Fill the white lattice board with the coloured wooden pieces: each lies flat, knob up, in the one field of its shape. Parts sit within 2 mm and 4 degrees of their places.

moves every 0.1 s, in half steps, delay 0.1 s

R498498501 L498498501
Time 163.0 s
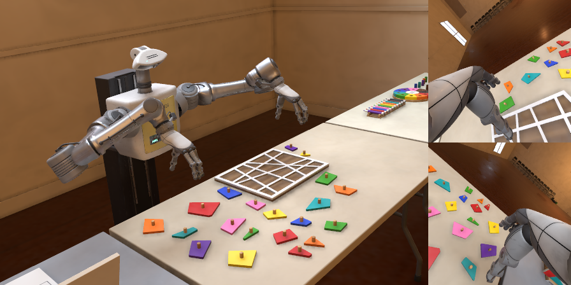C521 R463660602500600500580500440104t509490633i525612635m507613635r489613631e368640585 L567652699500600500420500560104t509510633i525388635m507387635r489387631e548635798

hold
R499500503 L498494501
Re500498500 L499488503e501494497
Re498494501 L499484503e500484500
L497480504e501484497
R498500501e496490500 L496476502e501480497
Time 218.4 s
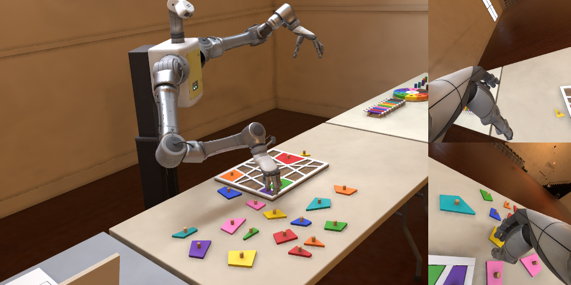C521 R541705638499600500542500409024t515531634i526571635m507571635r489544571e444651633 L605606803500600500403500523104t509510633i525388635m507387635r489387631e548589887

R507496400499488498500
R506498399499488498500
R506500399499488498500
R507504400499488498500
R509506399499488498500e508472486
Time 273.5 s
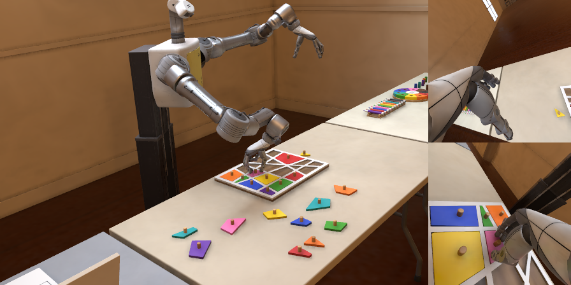C521 R530716716500600500401500511029t515527634i526574635m506571635r489543571e505639652 L605606804500600500403500523104t509510633i525388635m507387635r489387631e548589887

Rt500504499i500498499m500498499r500500498
Rm500498499r500500497
R497490499r500500497
R497472499r500501497
R499458487500502500500
R502454462500506500500
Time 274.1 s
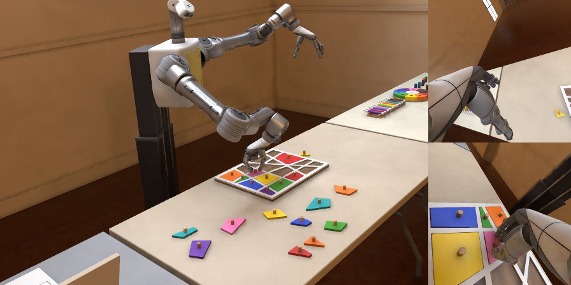C521 R530713716500600500401500511023t515532633i526572635m506569635r489544568e506638652 L605606804500600500403500523104t509510633i525388635m507387635r489387631e548589887

R506462433501510502500t500499501i500500501m500502501r500499504
R510476406501514502500i500502500m500501500
R513488390500516500500t500502500i500501500m500499500r500500501
R511494387500518500500t500500501i500498500m500501500r500500501
R511496387498518501500t500499500
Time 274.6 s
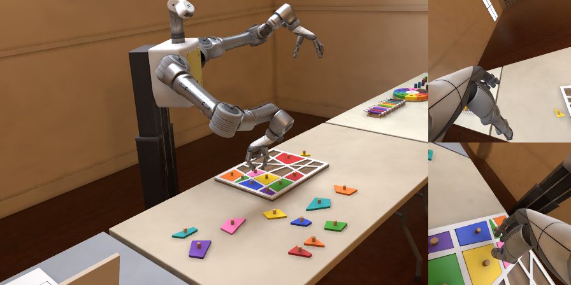C521 R533705693500600501403500522023t515532634i526573635m506569635r489544570e495627637 L605606804500600500403500523104t509510633i525388635m507387635r489387631e548589887

R512498389498516501500t500499500
R513498390499516498500e472474474
R513500390499518498500e477476479
R513498390498518501500e483484486
R510498390498516501500e488488491
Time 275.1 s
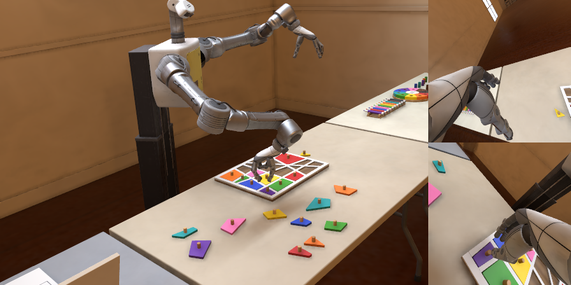C521 R537705663500600501408500538024t515531634i526571635m507571635r489543571e487621630 L605606803500600500403500523104t509510633i525388635m507387635r489387631e548589887

R510502390499516498500e494492494
R511506391497516499500
R511512400497516499500
R511516416497512499500
R506520437497508499500
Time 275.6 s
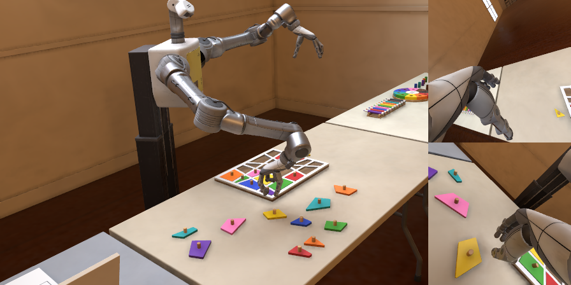C521 R540707634500600501415499552024t515531634i526571635m507571635r489543571e487621630 L605606803500600500403500523104t509510633i525388635m507387635r489387631e548589887

R504522461497506499500
R501518481
hold
hold
hold
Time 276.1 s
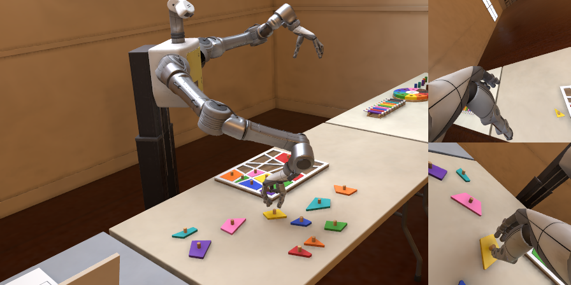C521 R541711626500600500416500555024t515531634i526571635m507571635r489543571e489624632 L605606803500600500403500523104t509510633i525388635m507387635r489387631e548589887

hold
hold
hold
R500498504
hold
hold
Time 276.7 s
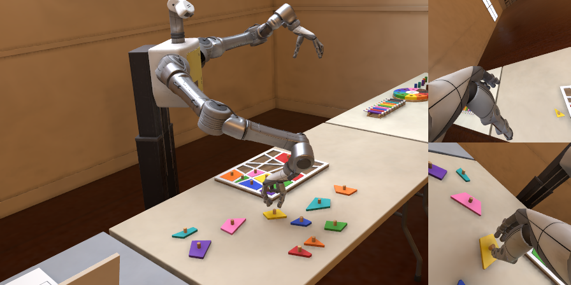C521 R541711627500600500416500555024t515531634i526571635m507571635r489543571e489624632 L605606803500600500403500523104t509510633i525388635m507387635r489387631e548589887

hold
R496508502t501503500i500498500m500497500
R496518502t501505500i500496500m500495500
R496524502
R498526501t501504500i500496500m500495500
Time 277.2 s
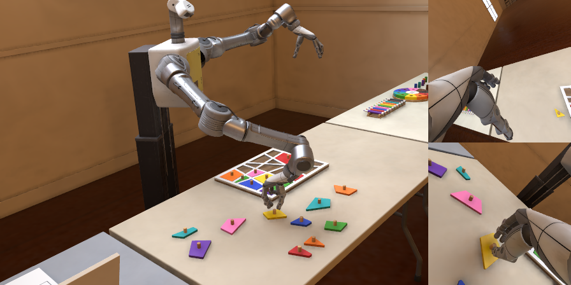C521 R541715627500600500416500555015t516535634i526567635m506567635r489543571e490626633 L605606803500600500403500523104t509510633i525388635m507387635r489387631e548589887

R496522502t501504500i500496500m500495500
R496514502t501504500i500496500m500495500
R498504501t501504500i500496500m500495500
Rt501504500i500496500m500495500
Rt500501500i500499500m500499500
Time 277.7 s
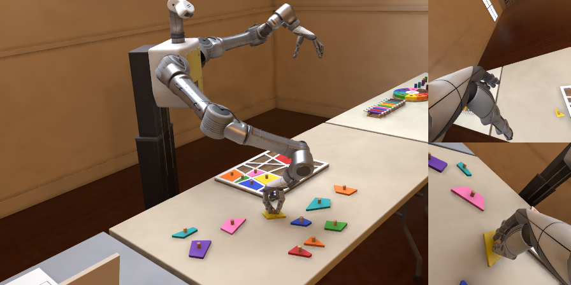C521 R541719627500600500416500555005t517539635i526562636m507560636r489543571e491628635 L604606803500600500403500523104t509510633i525388635m507387635r489387631e548589887

Rt500503499m500500499r500500498
Rr500500497
Rt501505499i499497499m500497499
R496496502r500501498
R497482504
R497464506500502500500e497478490
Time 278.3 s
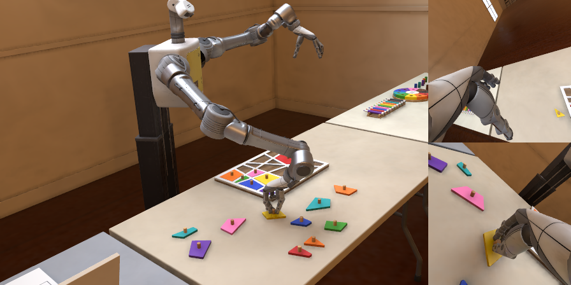C521 R541718627500600500416500555005t517540635i526563636m507560636r489544568e490627634 L605606803500600500403500523104t509510633i525388635m507387635r489387631e548589887

R493450524500508500500e484466479
R488444545500514500500
R483448569502522499500
R477456588502528499500
R476470598503530501500
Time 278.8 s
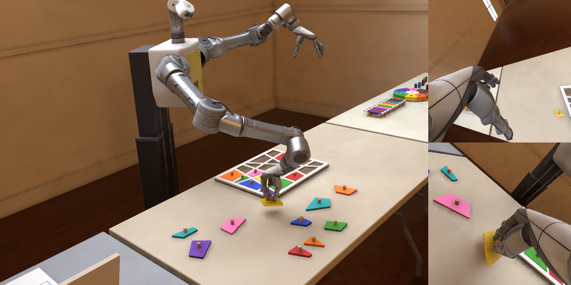C521 R539707636500600499422501563005t517540635i526563636m507560636r489544567e483620628 L605606803500600500403500523104t509510633i525388635m507387635r489387631e548589887

R476482602503532501500
R475492605503532501500e477500492
R475498605503532501500e483498494
R475498605503532501500
R474498603502532499500
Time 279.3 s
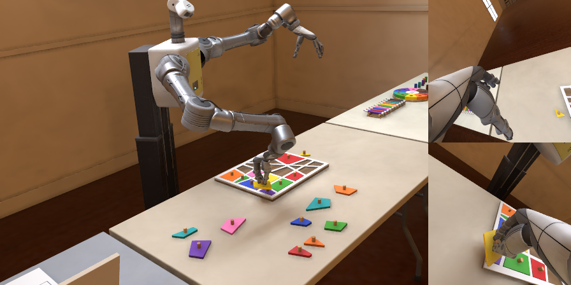C521 R533703665500600499446501584005t517540635i526563636m507560636r489544567e474617624 L605606803500600500403500523104t509510633i525388635m507387635r489387631e548589887

R475498605502534499500
R475500605502534499500
R475500605504532500500
R475498605504532498500
R475500605502532499500
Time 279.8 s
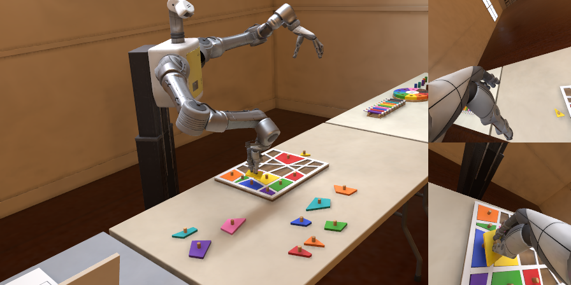C521 R527703690500600499470501595005t517540635i526563636m507560636r489544567e470620623 L604606803500600500403500523104t509510633i525388635m507387635r489387631e548589887

R475502605502532499500
R475508605502532499500
R476514602502532499500
R478518589502528499500
R482522571504522498500
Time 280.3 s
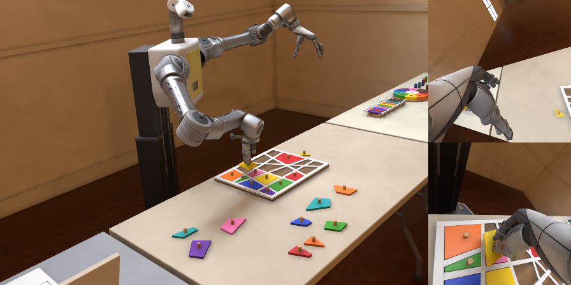C521 R521705719499600499501501600005t517540635i526563636m507560636r489544567e470637630 L605606804500600500403500523104t509510633i525388635m507387635r489387631e548589887

R488526548501514497500
R492526527501508497500
R495516512
hold
hold
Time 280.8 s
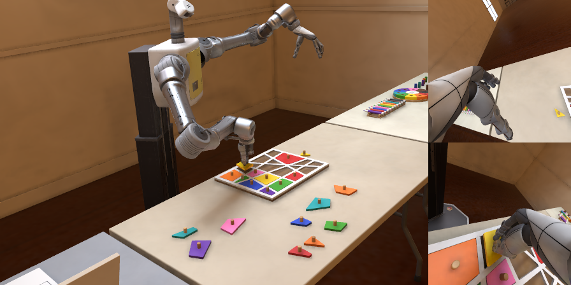C521 R519711729500600500511500599005t517540635i526563636m507560636r489544567e468646634 L605606804500600500403500523104t509510633i525388635m507387635r489387631e548589887

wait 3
R497498499
hold
hold
R499500498
hold
hold
R498502501506500499500
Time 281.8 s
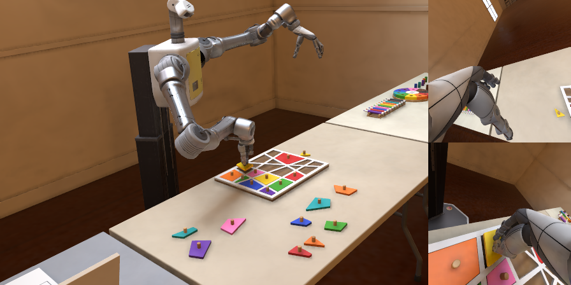C521 R519711728500600500511500599005t517540635i526563636m507560636r489544567e467646634 L605606804500600500403500523104t509510633i525388635m507387635r489387631e548589887

R497504499510498497500
R496506497513498495500
R496506497513498495500
R498506496510500497500
R498506496
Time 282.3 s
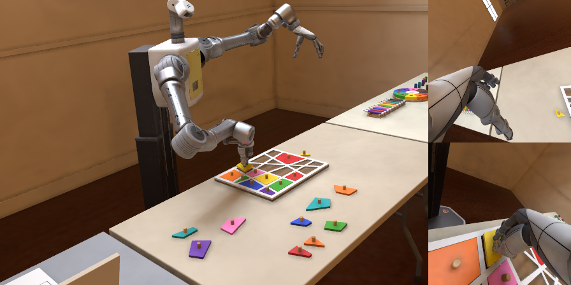C521 R518712728503599510509490599005t517540635i526563636m507560636r489544567e464644632 L605606803500600500403500523104t509510633i525388635m507387635r489387631e548589887

R497506495
R497504495
R497506499494500501500
R499508503489500504500
R501510506485500506500
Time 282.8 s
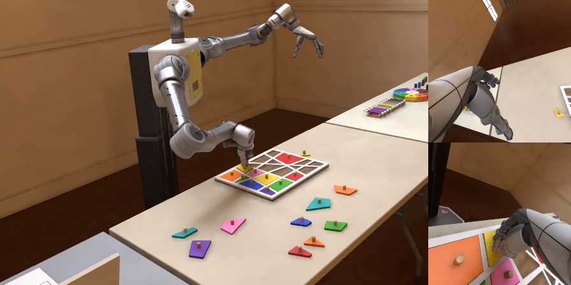C521 R518714727502600508510492599004t517540635i526563636m507560636r489544567e465646633 L605606804500600500403500523104t509510633i525388635m507387635r489387631e548589887

R501510506486500503500
R500506504491500500500
hold
hold
hold
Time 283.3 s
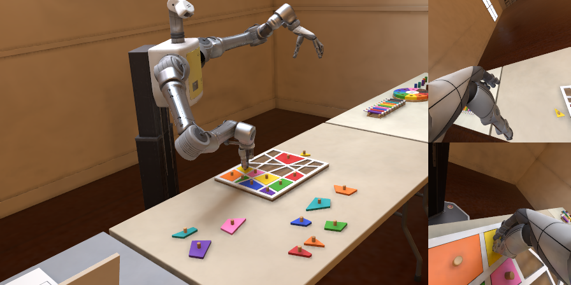C521 R519716728500600500510500600004t517540635i526563636m507559635r489544567e467648635 L604606804500600500403500523104t509510633i525388635m507387635r489387631e548589887

Rt500503499i500498500m500499500r500500499
Rt500501500i500499500
Rt500499500i500501500m500501500r500500501
Rr500500501
Rt500499500i500501500m500502500
Rt500498500i500501500
Rt499496500i500504500m500504500
Rt499492500i500508500m500508500r500500501
Rt498489500i500511500m500509500r500499502
Rt498489499i499509499r500499503
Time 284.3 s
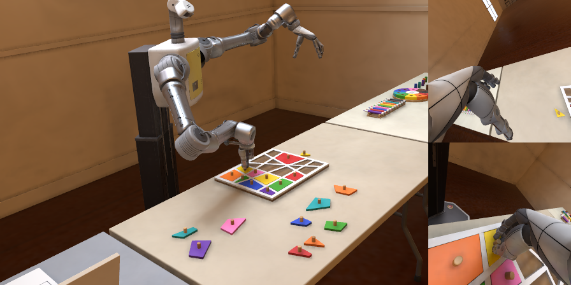C521 R519716728500600500510500600017t516535634i526569636m507567636r489544568e467648635 L605606804500600500403500523104t509510633i525388635m507387635r489387631e548589887

Ri499506499
Ri500501500
Rt500502501i500498501r500500501
Rt501504501
Ri500495500
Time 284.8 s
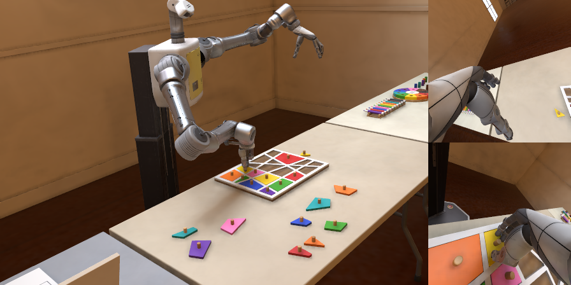C521 R519716728500600500510500600030t515527634i525576636m507571635r489543571e467648635 L605606804500600500403500523104t509510633i525388635m507387635r489387631e548589887

Rt500503499i500497499m500498499
R498496501t500504499i500498499r500500498
R498482501t500503499r500500497
R496466497t500502500r500500497
R493456479500498500500r500501498
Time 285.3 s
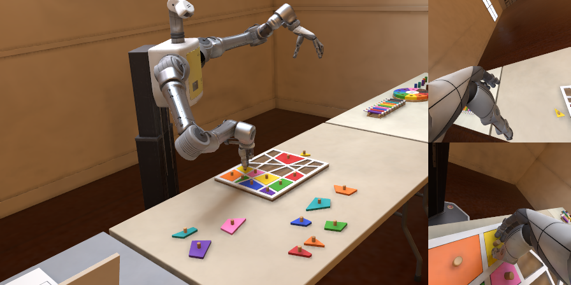C521 R519715728500600500510500600022t516532634i525572635m507569635r489543569e467647635 L605606803500600500403500523104t509510633i525388635m507387635r489387631e548589887

R490456453500494500500t500498501i500499501m500502501r500500503
R486468425500490500500t500501500i500500501m500500501r500500503
R480482406501488502500t500499500i500499500m500501500
R477490396501488502500t500499500r500500501
R476494394500488500500m500501500
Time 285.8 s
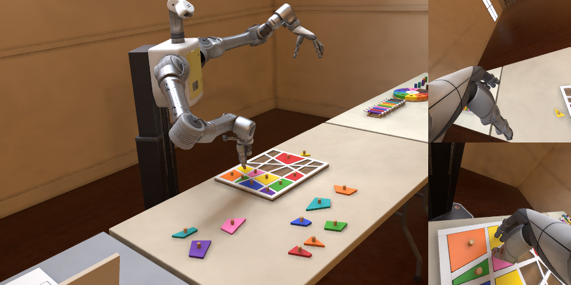C521 R515705710500600500502500600022t516532634i525571635m507570635r489544571e460626623 L605606803500600500403500523104t509510633i525388635m507387635r489387631e548589887

R474498395500488500500
R473500396498488501500
R469500398498486501500
R466500397499486503500
R463500399499488503500
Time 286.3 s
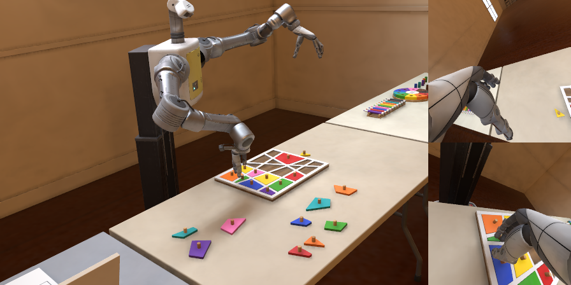C521 R508705682501600500490500600023t515531634i525571635m507571635r489544571e449608617 L605606803500600500403500523104t509510633i525388635m507387635r489387631e548589887

R459500401498488501500
R455500402498486501500
R451500403498486501500
R449500407498488501500
R445500409498488501500e479470500
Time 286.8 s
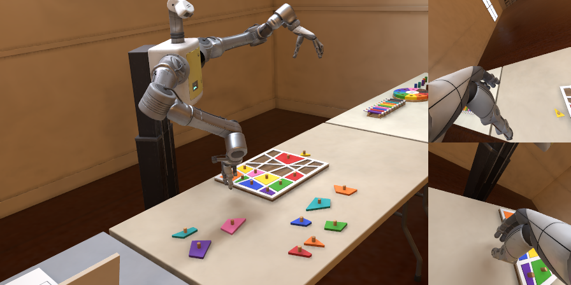C521 R498705658501600500480500598023t515531634i525571635m507571635r489544571e441600617 L604606803500600500403500523104t509510633i525388635m507387635r489387631e548589887

R441500409499488503500e480470502
R440498412498488501500
R437498414498488501500
R435500415498488501500
R435500415498488501500
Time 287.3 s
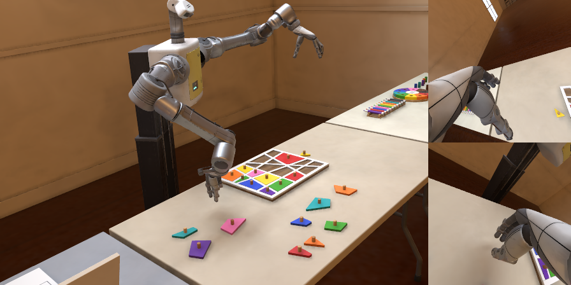C521 R481705632501600500468500595023t515531634i525571635m507571635r489544571e433591617 L604606803500600500403500523104t509510633i525388635m507387635r489387631e548589886

R434502418498488501500
R432504419498488501500
R433510423498490501500
R441514434499490503500
R451518447499492503500
